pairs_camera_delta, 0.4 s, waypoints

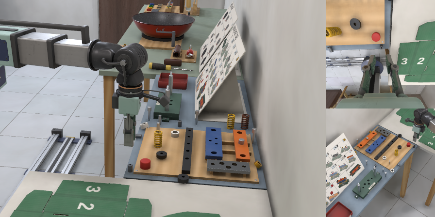R -92 81 1283, -4 92 40, -8 39 -92, 27. Camera 1487, 4 -92 -39

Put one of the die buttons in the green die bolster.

position x=+0 y=+72 z=+28 rotation rx=-0.4 ry=+0.1 rz=-0.2
